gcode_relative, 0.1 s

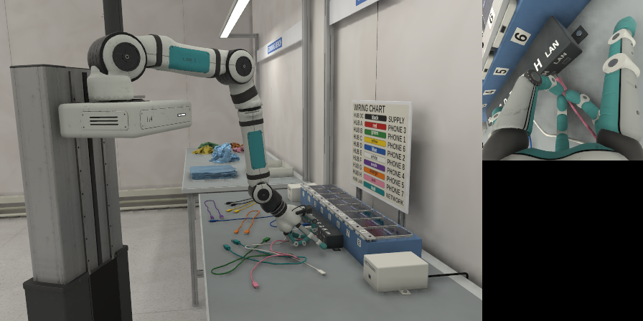R 480 453 872, 60 37 -71, -73 -13 -67, 8, tips 0 -11 132, 104 -34 137, 8 9 133, -8 9 133, -113 -36 129. Base. Camera 636 -911 1366, -27 95 -16, 96 27 -3

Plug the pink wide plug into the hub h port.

G91 G1 X0.0 Y0.0 Z0.0 A0.0 B0.0 C0.0 S0.0
M100 (ring) 1.7 -0.1 -1.5
